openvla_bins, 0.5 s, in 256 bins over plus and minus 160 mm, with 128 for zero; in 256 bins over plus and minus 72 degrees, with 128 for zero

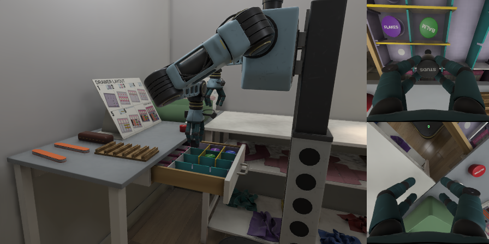R 166 -101 1247, -2 98 21, -92 7 -38, 46, tips 19 -31 131, 19 32 131, -19 31 131, -19 -31 131. L 50 75 995, -2 98 21, -35 19 -92, 23, tips 19 20 130, 19 -19 130, -19 -20 130, -19 20 130. Base. Camera 384, 2 -98 -21

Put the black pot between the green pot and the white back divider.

128 128 128 128 128 128 106 128 128 128 128 128 128 128 128 128 128 128 128 127 132 129 128 128 128 20 128 128 128 128 128 128 128 128 128 128 128 128 128 128 128
